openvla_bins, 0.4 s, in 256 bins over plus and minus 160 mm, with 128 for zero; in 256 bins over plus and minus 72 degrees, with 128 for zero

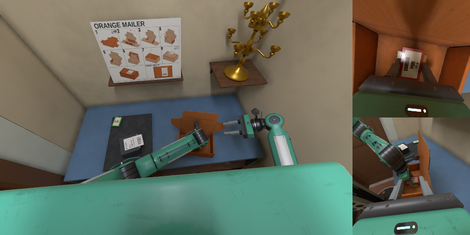R 265 61 699, -88 17 45, 12 -82 56, 45. L 125 168 862, 3 31 95, 99 10 -6, 58. Base. Head -5 56. Camera 1703, 0 -56 -83

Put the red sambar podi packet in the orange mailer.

128 128 128 128 128 128 105 128 129 132 128 128 128 176 128 128 128 128 128
